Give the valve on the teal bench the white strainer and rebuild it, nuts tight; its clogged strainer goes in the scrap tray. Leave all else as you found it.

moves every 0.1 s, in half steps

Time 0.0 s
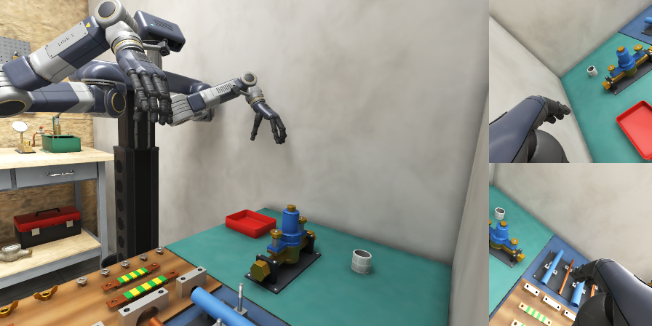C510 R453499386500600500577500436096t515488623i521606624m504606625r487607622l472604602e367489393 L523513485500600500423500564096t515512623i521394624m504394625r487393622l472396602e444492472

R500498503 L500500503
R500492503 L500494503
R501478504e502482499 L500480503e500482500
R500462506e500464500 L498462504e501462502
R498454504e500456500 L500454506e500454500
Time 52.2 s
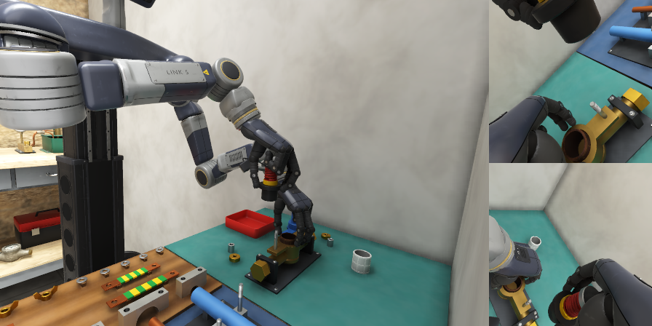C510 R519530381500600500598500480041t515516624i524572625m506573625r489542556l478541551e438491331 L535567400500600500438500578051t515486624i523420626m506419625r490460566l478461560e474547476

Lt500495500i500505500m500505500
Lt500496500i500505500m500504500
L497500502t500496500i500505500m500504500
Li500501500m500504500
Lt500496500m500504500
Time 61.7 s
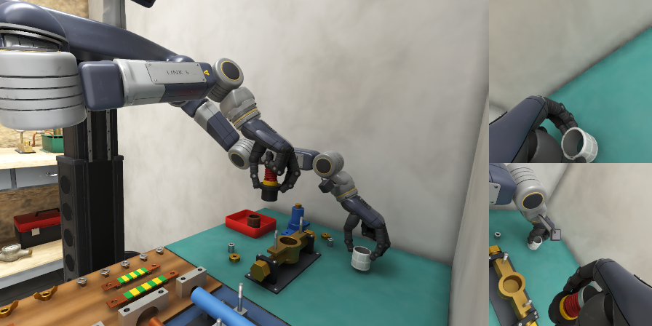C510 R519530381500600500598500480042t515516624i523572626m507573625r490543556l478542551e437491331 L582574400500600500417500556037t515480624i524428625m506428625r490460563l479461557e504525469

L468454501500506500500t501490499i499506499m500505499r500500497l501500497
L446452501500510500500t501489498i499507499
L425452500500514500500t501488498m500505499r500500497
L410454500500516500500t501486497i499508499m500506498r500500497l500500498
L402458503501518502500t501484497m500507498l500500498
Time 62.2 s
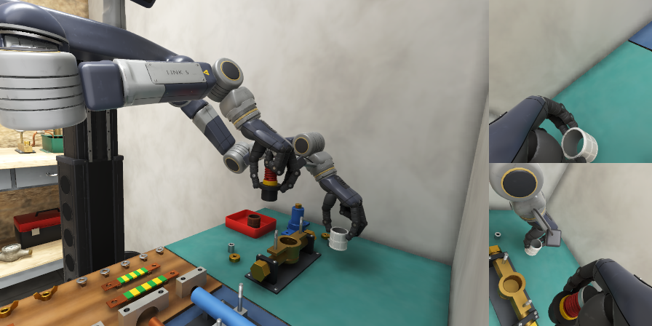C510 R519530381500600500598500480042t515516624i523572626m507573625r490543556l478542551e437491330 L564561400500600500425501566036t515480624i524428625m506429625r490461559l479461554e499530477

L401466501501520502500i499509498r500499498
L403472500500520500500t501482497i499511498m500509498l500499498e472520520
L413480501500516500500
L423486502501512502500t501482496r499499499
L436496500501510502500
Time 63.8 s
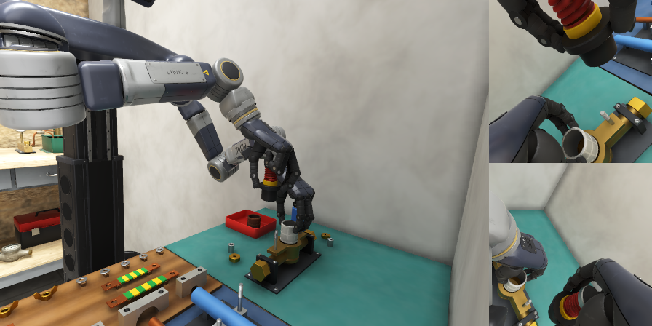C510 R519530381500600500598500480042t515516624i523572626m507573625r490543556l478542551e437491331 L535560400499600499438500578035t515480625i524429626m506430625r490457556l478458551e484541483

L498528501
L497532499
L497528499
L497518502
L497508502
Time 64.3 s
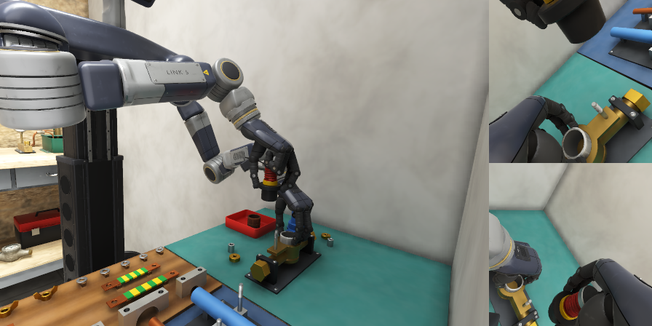C510 R519530381500600500598500480042t515516624i523572626m507573625r490543556l478542551e437491331 L535567400499600499438500578035t515480625i524429626m506430625r490457556l478458551e480543483

hold
hold
Ri499489498m499490497 L497502499t501491499i499505499m500504499
L497502499500502500500t500501500i500501500m500501500
Lt500502500i500498500m500498500
L498500501500500500500t500503500i500497500m500497500
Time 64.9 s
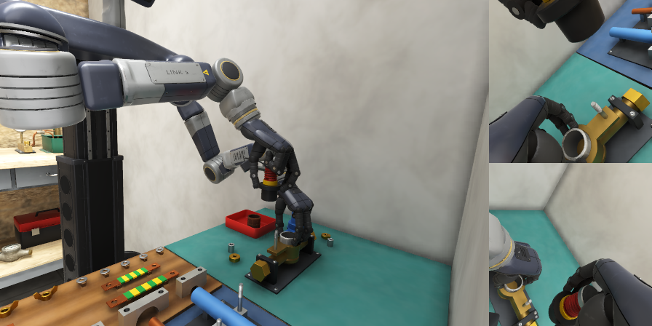C510 R519530381500600500598500480042t515516624i523572626m506573625r490543556l478542551e437491331 L535568400499600499438500579039t515482625i524428626m506429625r490457556l478458551e480543483

L498488501t500503500i500495500m500495500
L498472501t500506500i500491500m500491500r500501502l500501501
L500452507t500505500m500492500r500504503l501503503e528486503
L502440518t500503500r500501505l500501504
L511444543i499499500m500498500r500501503l500501503
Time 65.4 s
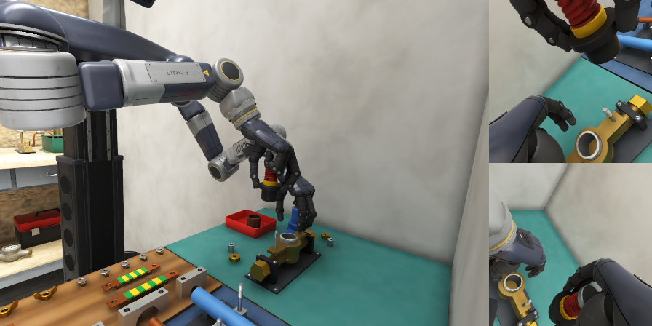C510 R519530381500600500598500480042t515516624i523572626m506573625r490543556l478542551e437491331 L536557403499600499438500578054t515488625i524419626m506419625r490459560l478460554e485541484

R499498503 L520454568t500499500r500499505l500499504
R503506508 L524470587r500501505l501501505
R507516515500504500500 L526486597r500501505
R517530523500508500500 L529500602r500500502e477504538
R525542532500514500500 L529508602502500499500r500500501
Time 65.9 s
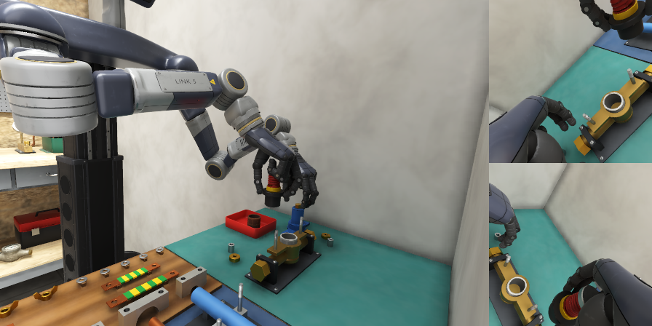C510 R521534384500600500597500477042t515516624i523572626m506573625r490543556l478542551e440493333 L543552425499600499438501578053t515487625i523419626m506419625r490460565l479461559e481541493

R531556542499520498500 L529514598
R534564547499524498500e546520561 L526516593
R535562544500522500500e543520565 L522516583
R533556541500520500500e537518562 L519516571
R524546534499516498500 L514512555
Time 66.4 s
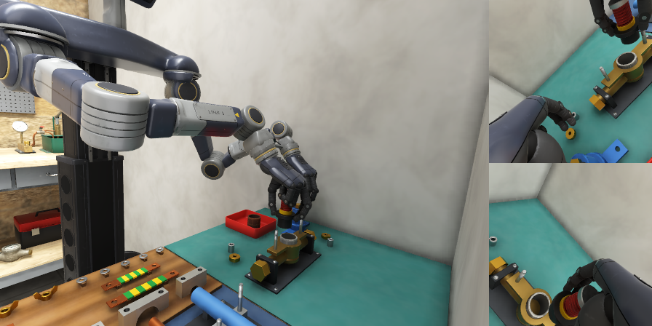C510 R532553397499600500590501457042t515516624i523572626m506573625r490543556l478542551e452499350 L551557451500600499438500578053t515487625i523419626m506419625r490460566l479461559e474543499

R519534526499512498500 L511508543
R512522516 L508506531
R506514510502504499500 L503504519
R500506504 L498502508502498499500
L497500502
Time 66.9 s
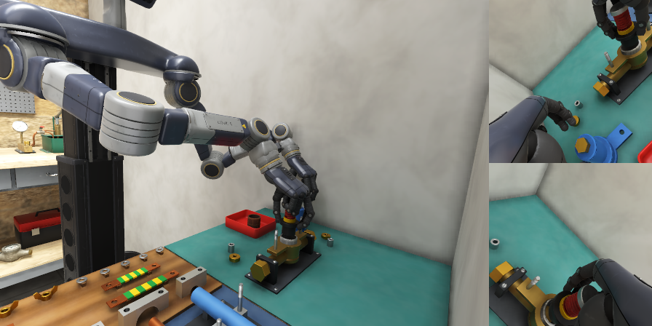C510 R535558400500600500588500452042t515516624i523572626m506573625r490543556l478542551e455501357 L552559457500600500437500578053t515487625i523419626m506419625r490460566l479461559e473543500

hold
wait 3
R497496499t501522495
hold
hold
R499498498 L497508499m500501500
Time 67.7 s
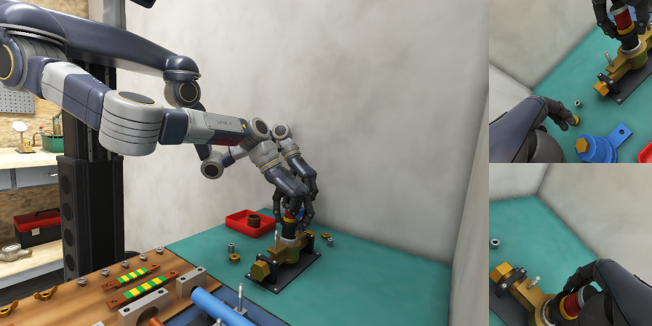C510 R535558400500600500588500452041t514516624i523572626m506573625r490543556l478542551e455501357 L552559457500600500437500578053t515487625i523419626m506419625r490460566l479461559e473543500

R499502498 L497520499t500495499i500502499m500503499
R500510500 L497530499t500500499i501500500m500501500
R497516499 L496536498t500500499i500501500
R497522499 L496536498t500502500
R496526498 L496530498
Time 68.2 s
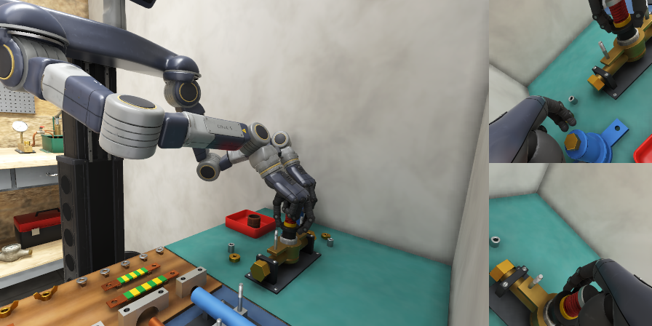C510 R536561400500600500588500452041t514516624i523572626m506573625r490543556l478542551e454503358 L552567457500600500437500578051t515486624i524420625m506420625r490460566l479461559e470545498

R497522499 L497522499
R497514499 L497514499
L497506499
hold
R497498499
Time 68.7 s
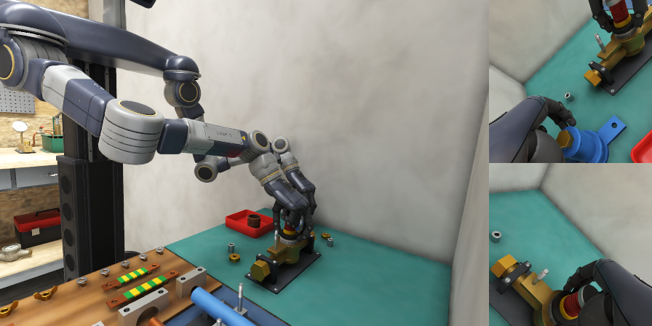C510 R536565400500600500588500452041t514516624i523572626m506573625r490543556l478542551e454505359 L552571457500600500437500578051t515486624i523421626m506420625r490460566l479461559e468546497

hold
hold
hold
R497498499t500511499i500495499m500495499 L498498501500502500500t500495500i500505500m500505500
R497500499t499500500i500499500m500499500
Rt500498500i500502500m500501500 Lt500495500i500505500m500505500
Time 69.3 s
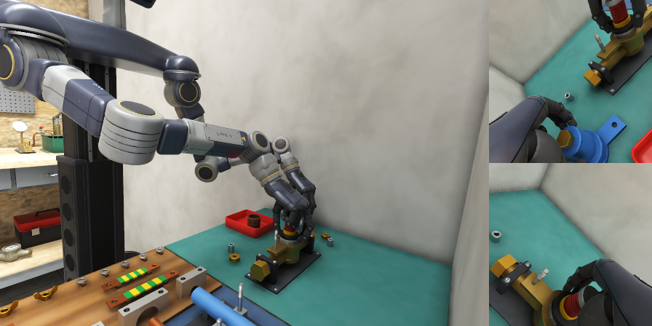C510 R536566400500600500588500452044t514514624i524572626m506573626r490543556l478542551e454505359 L553571457500600500438500578043t515482624i523425626m506425625r490460566l479461559e468545497

R496496500t500498500i499503500m500503500e502492499 L497500499t500496500i500505500m500505500
R496484500t501497500i499504500m500504500 Lt500496500i500505500m500505500
R497470499t501493500i500511500m500509500r500499502l500499501 Li500505500m500505500
R497454499t501495500r500500504l501498504 L497498499t500501500i500500499m500505500
R496438498t500499500i501507499r500499504l500499503 Lt500493499i500504499m500503499
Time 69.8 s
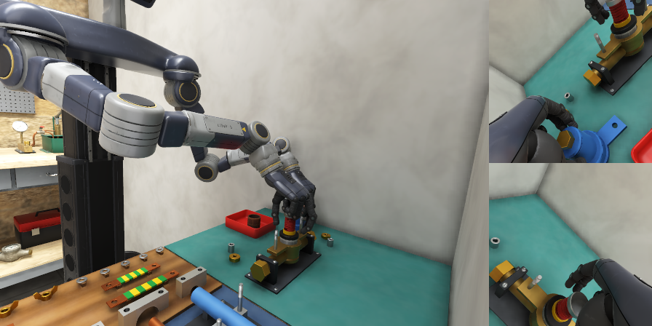C510 R535558400500600500588500452060t515508624i524584626m506583626r490543559l478541553e455502358 L553571457500600500438500579037t515481624i524428625m506430626r490460566l479461559e468545497

R488430503500494500500t500501500r501497504l501498505e503468482 Lt501483496i499508498m500506497r500500497l500500498
R477430508500486500500i500500499r500498504l500500503e497468473 Lt502479495i499510498m500507497l501500497
R456446513500482500500t500501500r500499504l500500503e490482469 Lm500508497
R437470521500480500500r500501503l500500502e483494466 Lt502480495i499511498m500509497r500500497l501499497
R421498529500474500500r500500502
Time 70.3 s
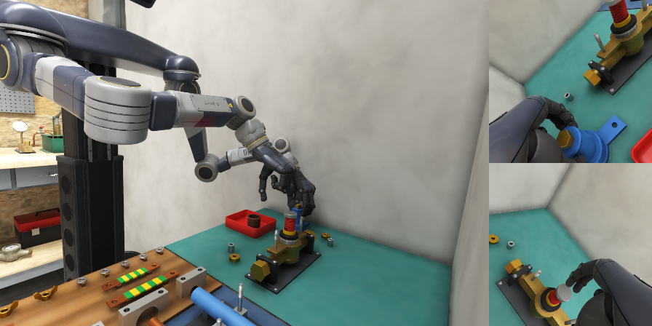C510 R525545404501600500594499466059t515510624i524584625m506583626r490541564l478540558e453496350 L553571457500600500438500578034t515478624i524430625m506430625r490460562l479460556e468545497

R412522532500468500500r500500502 L497496499t502480495r500500497l500500498
R413542531500466500500l501500501 L497486499t502479495m499510497r500500497l500500498
R418556528501466502500e466530472 L497474499i498511497l500500498e512492511
R431564525501468502500e467528478 L498456497t502478495r500499497l500499498e519488514
R442568520500472500500l500499501e469532484 L495440492t502478494i498512497l500499498e525486513
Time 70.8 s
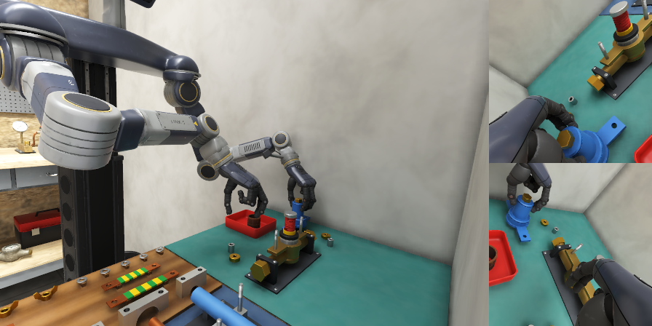C510 R504559412500600500600500497059t515510624i524584625m506583626r490541566l479540559e443504342 L552565457500600500438500579033t515478624i524430625m506430625r491459558l479460553e470544499

R457568515500478500500e473530491 L491426478e533484510
R470562509500482500500e480526494 L486420459r499499499l500499499e540480508
R482554505500488500500e485520498 L480420442500498500500e546478502
R489544502500492500500 L474424429
R494530499 L472432418r500498499
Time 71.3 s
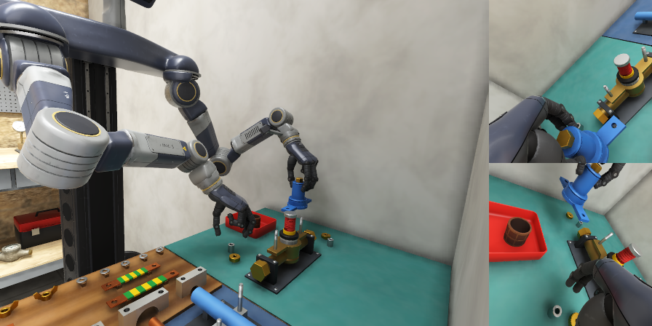C510 R498574414500600500600500510059t515510624i524584625m506583626r490540566l478539560e438511340 L548544442500600500437500578033t515478624i523430625m506430625r490458557l478459551e481539500

R498518497 L471440414
R499510498 L470446412
R497502499500500500500 L469450411
L468458409
L468466409e546470457
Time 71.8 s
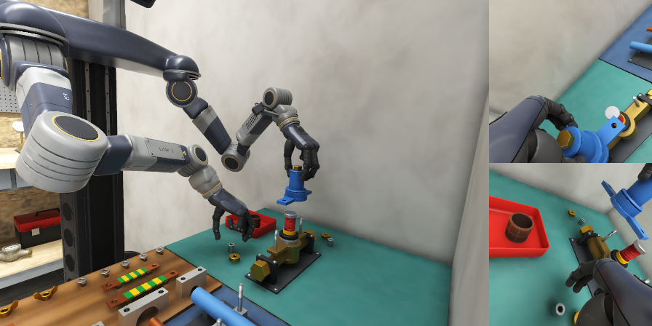C510 R498576414500600500599500510059t515510624i524584625m506583626r490540566l478539560e437512341 L540531417500600500437500578033t515478624i523430625m506430625r490457556l478459551e496532490

L471478417e537474458
L475488426e525482458
L478502443e512492466
L482512457e502500477
L489518476
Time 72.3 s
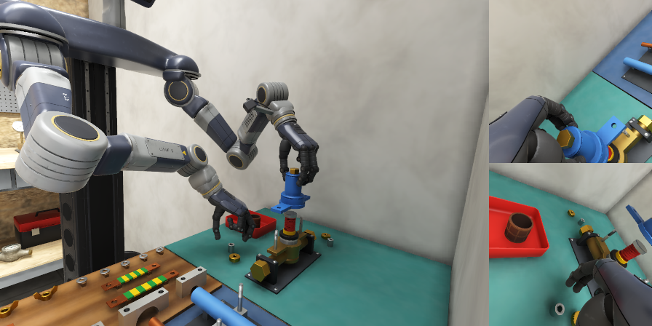C510 R498576414500600500599500510059t515510624i524584625m506583626r490540566l478539560e437512341 L535532401500600500437500578033t515478624i523430625m506430625r490457556l478459551e501528481

L494518490
L496510498
hold
L498498501
hold
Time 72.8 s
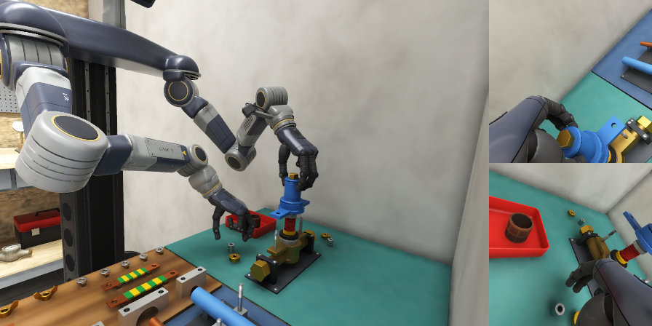C510 R498576414500600500599500510059t515510624i524584625m506583626r490540566l478539560e437512341 L535534400500600500437500578033t515478624i523430625m506430625r490457556l478459551e500529480

R498500501t500504500i500495500m500495499
R500510500t500512500i500487500m500488499 L498500501497502502500
R500520500t500512500m500488499 L500504500495502503500
R497526499t500511500i500488500m500489500 L500510500497502502500
R497526499t500503500i500496500m500496500 L498518501
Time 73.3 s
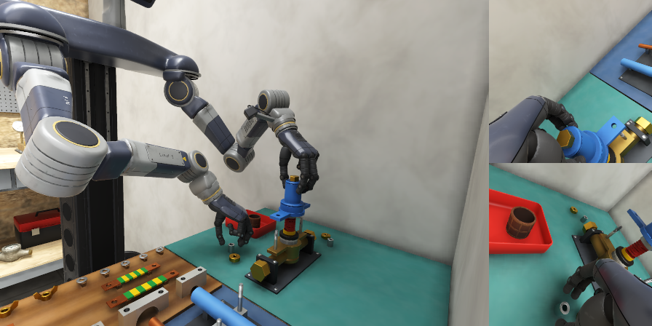C510 R498581414500600500599500510032t515522624i524570625m506570625r490540566l478539560e437514342 L535536400498600497439501579033t515478624i523430625m506430625r490457556l478459551e499530481

R499522498t500502500i500497500m500497500 L496530500
R498514501t500503500 L496540500
R498506501t501504499i500498500m500498500 L498548501
Rt500503500i500499500m500499500 L498550501
Rt501507498i500497499m500497499r500500499l501500499 L497544499
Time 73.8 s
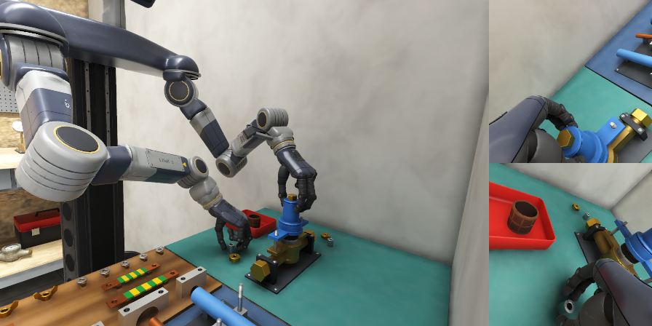C510 R499584414500600500599500510027t515526624i524567625m506568625r490540566l478539560e436516342 L535547400498600498439501579033t515478624i523430625m506430625r490457556l478459551e492536483

Rt500500501i500500501m500500501r500499500l501500500 L497536499
Ri500501500 L498526501t501478494m501510497
Rt499497501m500501501r500500501 L497516502
L497506499
L497500499
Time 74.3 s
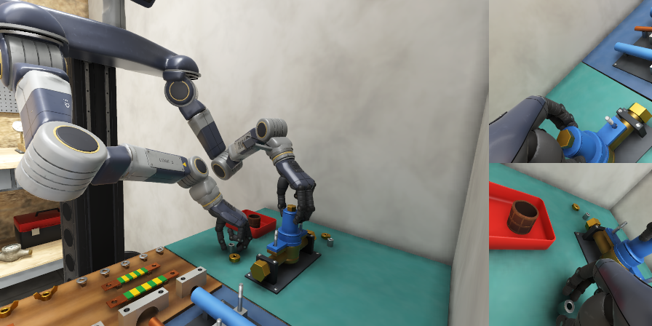C510 R499583414500600500599500510027t515526625i524568625m506567626r490540566l479539560e436516342 L535554400498600498439501579033t515478624i524430625m507430625r490457556l478459551e488539483

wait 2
R497500499t500506500i500496501m500494500 L497500499t500489498i499506499m500505499
R497502499 Lt501500500i500501500m500501500
Rt500506500i500496500m500494500 Lt500501500i500498500m500498500
Rt500505500i500493500m500494500 L498498501t500502500i500497500m500497500
Rt500505500i500493500m500494500 L498486501t500503500i500496500m500496500e514490503
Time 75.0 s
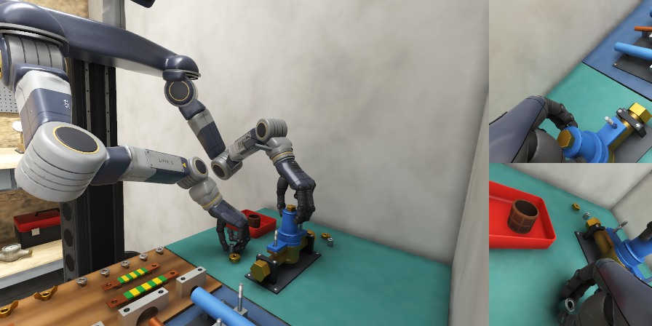C510 R499584414500600500599500510016t515532625i524564626m506561626r490540566l479539560e436516342 L535554400498600497439501579037t515480624i524428626m507429626r490457556l478459551e488539483

Rt500500499m500499500 L498472501t500507500i500493500m500492500r500501502l500501502
Rt500499499i500495499m500500499 L499458503t500506500r500500504l500501504
Rt501506498i499497499m500496498r500500499 L504456507500498500500t500503500r500501505l500501503
Rt501512497i499496498m500494497r500500497l500500498 L527486523500496500500r500503505l501501505
R498496501t501510498i499498499m500496499 L549524540500494500500r500503504
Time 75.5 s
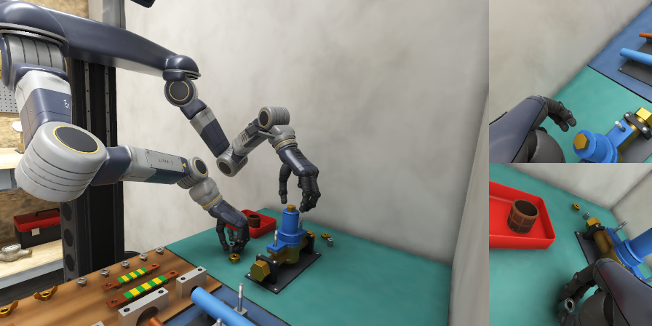C510 R499584414500600500599500510010t515533624i524558626m506558625r490540566l479539559e436516342 L538547402498600497437501578051t515486624i524421626m507420626r490458561l478460555e492535484

R498488501t501509498i499497499m500496499r500500497l501500497e507488496 L561544551502492499500r500502503l501501504
R500478500t501509498i499496499r500500497 L565552554502490499500r500500502l500500502
R506468491500506500500m500495498r500500497l501501497 L565556554502488499500r500500502
R514458481500516500500i499495498r500500497 L564554552502486499500l500500501
R525450472500524500500 L560552550502488499500r500500502e499498513
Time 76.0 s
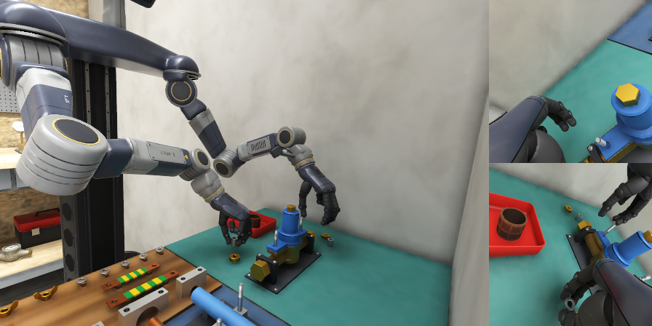C510 R501577412500600500600500504010t515534624i524559626m507558626r490540561l479540555e437513341 L556561417498600499430500571051t515486624i524421626m507420626r490460565l478461559e489538488

R532448468500530500500r500500497l500500498 L556550547502490496500e501496513
R535450466500534500500 L551544543502490496500
R533454467500534500500e520482509 L544538536502492499500
R532458468500534500500r500501498l500501498e523480509 L534530528500494500500
R531460466500536500500 L526524522501496497500
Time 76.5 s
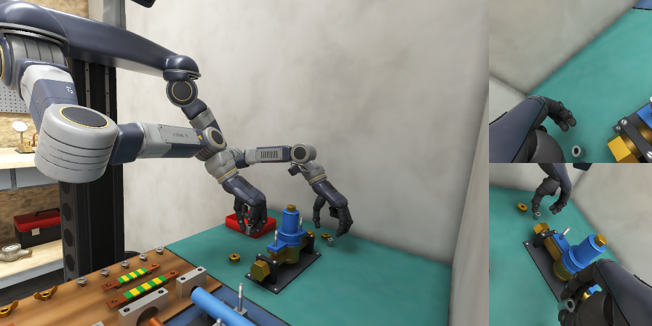C510 R510564403500600500596500473010t515534624i524559625m507558626r490540558l479540553e442509343 L570573428499600500424499565051t515486624i524421626m507420626r490460566l479461560e490536491

R532458465500536500500 L517516515
R534460464500534500500m499494498r499502499l500501499 L509508511
R536462463499532498500 L503504505500498500500
R536464463499530498500e523476514
R531472466500524500500
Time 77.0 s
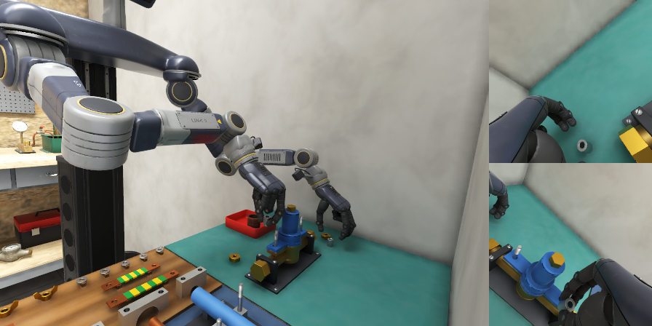C510 R520554393500600500583500444009t515534624i524559625m506557626r490542556l478542551e447504347 L573576430500600500423500564051t515486624i524421626m507420626r490460566l479461560e490536491

R527482471500518500500
R516496480499512498500
R508506490499506498500
R502506496
hold
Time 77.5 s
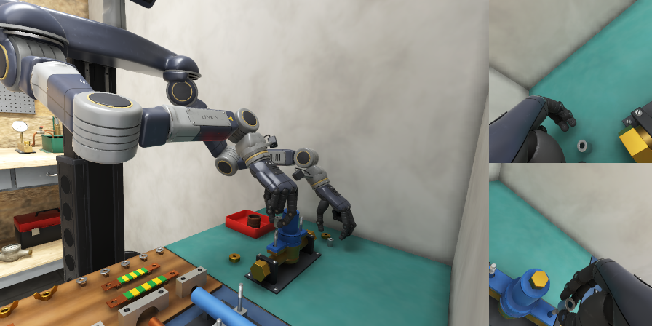C510 R525553388500600500577500436009t515534625i524559625m506557626r490542556l478542551e449503348 L573576430500600500423500564051t515486624i524421626m507420626r490460566l479461560e490536491

hold
R494502499495500503500 L497508499t500496500i500504500m500505500
R493506500493502507500 L497518499t500488500i500512500m500512500
R494510502 L494524499t500495500i500502500m500502500r500500499
R496516500498500501500 L494526499t500499500i500502500m500503500r500499500
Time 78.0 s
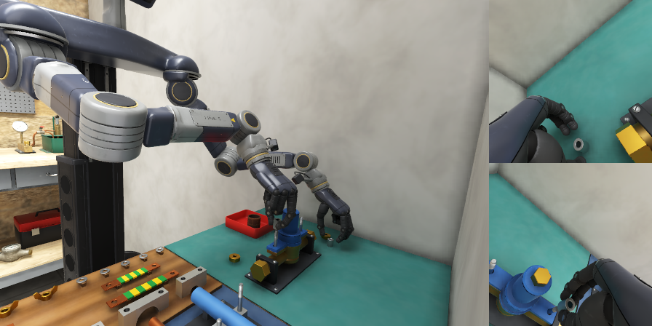C510 R525554388497600497576500436009t515534625i524559625m506557626r490542556l478542551e450503350 L573580430500600500423500564035t515478624i524428626m507428626r490460566l479461560e489537490

R496526498 L497520499t500497500i500504500m500504500
R497532499 L497512499t500497500i500506500
R497532499e498510504 L497506499t500496500i500505500
R497530499e498506504
R497520499 Lt501494499i500504499m499503499r500500499l500500499
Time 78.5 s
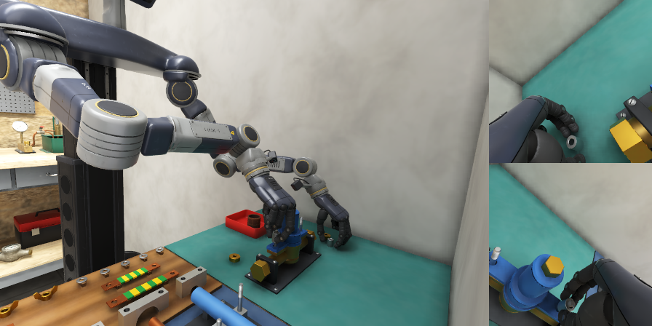C510 R525563388497600496577500436009t515534625i524559625m506557626r490542556l478542551e450506351 L573584430500600500423500564029t515476624i524432626m507432626r490459566l479461560e488537490

R497514499 Lt500499500i500501500m500501500r500501500l501500500
Rt500509497i500497499m500495497 Lt500495499i500503499m500503499r500500499l500500499
Lt500501500i500498500m500499500r500500501l500500501
hold
Ri499496499 Lt500502501
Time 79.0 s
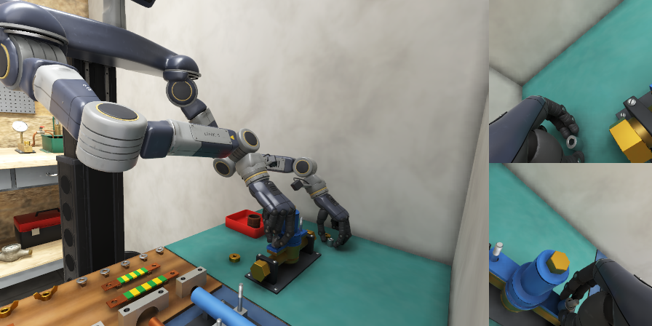C510 R525565388497600496577500436009t515534624i524559625m506557625r490542556l478542551e449507352 L573584430500600500423500564025t515473624i524433625m506433625r490460566l478461560e488537490

Rt500507498i499497499m500496498 Lt500498500i500503500m500504500
R497500499t500502500i500499500m500499500 L497498499500502500500t500496500i500504500r500500499
Rt500499500i500501500m500501500 Lt500495500i500504500m500505500
Rt500498500i500502500m500502500 L497500499i500504500m500505500
R496498500t500497500i500504500m500503500 Lt500497500i500504500m500505500
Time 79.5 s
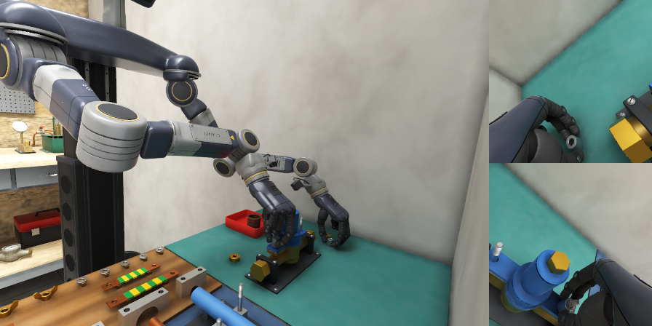C510 R525565388497600496577500436012t515532625i524560626m506559625r490542556l478542551e449507352 L573584430500600500424500565017t515470624i524437625m506438625r490460566l478461560e489537490

R496486500t500496500i500505500m500504500 L497498499t500496500i500504500m500505500
R497470499t500490500i500511500m500513500r500499502l500500503 Lt500496500i500504500m500505500
R496454500500498500500t500492500m500511500r500498506l500499503 Lt500501500i500504500m500500499
R490446504500494500500r500500505l501498506 Lt500499500i500501500m500501500
R476450511502492499500r500499503l500499504e498480482 Lt500494498i499501499m500502498l500500499
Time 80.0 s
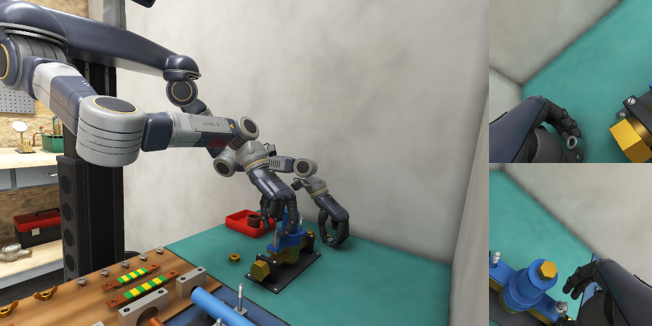C510 R524556389497600496578500437033t515523625i524571626m506571626r490541561l478540554e450504350 L573584430500600500424500565012t515469625i524442626m506442625r490460566l478461560e489537490

R461468520502488499500i499500500r500500502l500500503 L497496499t501489497i499502499m500505499r500500497l501500497
R442496532502482499500r500500502l500500502 L497486499
R430524539502476499500r500500502 L494474499t500492498r500500497
R432548538502474499500r500500502e468530480 L486460492i499504499r500500497l501500497
R439562534504474500500r500500502l501500501e468530483 L472448482m499505497
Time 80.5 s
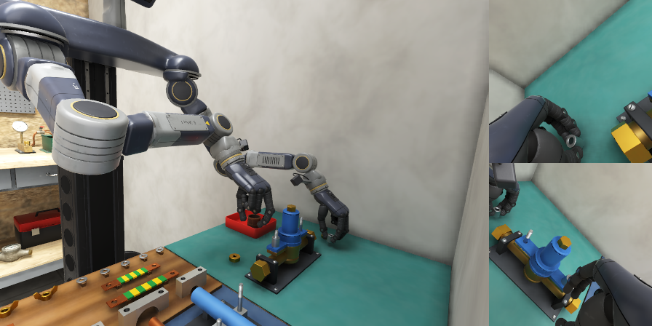C510 R509558397499600497588500453034t515522625i523571626m506572626r490541564l478540558e444507344 L572579429500600500424500565010t515466624i524441625m507442626r490460562l479461557e489537490

R452568526504476500500r500500502e470530486 L456438471r500500497
R467566519502480499500l500499501 L443432465500498500500r500500497l500500498
R479556511502484499500l500499501 L435428461t501491497i500504498m500504498l500500498
R487546506502488499500 L434428459t501490497i499505498r499499497l500500498e506496494
R494534502 L438438461t501489497m500505498l500499498
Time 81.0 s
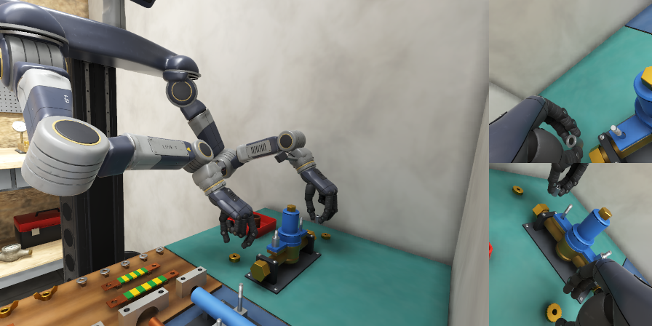C510 R501574402500600500595500469034t515522625i523571626m506572626r490541566l478539560e437514342 L557561420500600500423500564009t516466624i524441625m506443625r491460558l479461553e487538489

R496524500500496500500 L445448466t500490497
R497512499 L452462469r500499499
L460476474l500499499
R497500499 L472492482t500492498m500504498r500498499
L483506492l500499499
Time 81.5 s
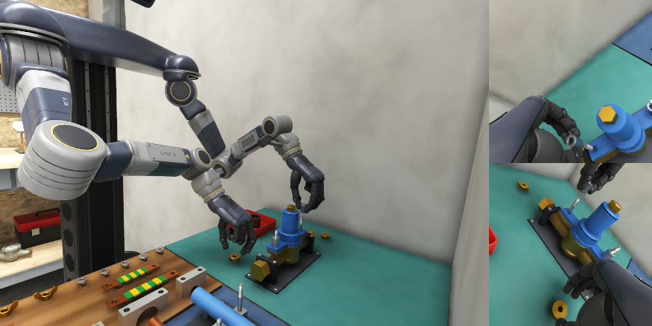C510 R501578402500600500596500471034t515522625i523571626m506572626r490541566l478539560e436516342 L545552412500600500423500564009t515466624i523441625m506443625r490458556l478459551e488538486

L491506496i500504499
hold
hold
hold
R500512500 L498502501
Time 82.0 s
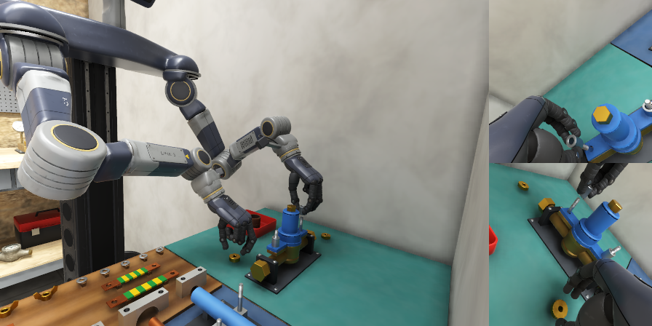C510 R501578402500600500596500471034t515522625i523571626m506572626r490541566l478539560e436516342 L545553412500600500423500564009t515466624i524441625m506443625r490457556l478458551e487539486

R500526500 L500506500
R499528498 L498510501
R499520498e500502500 L498514501
L498524501
R498502501 L498532501
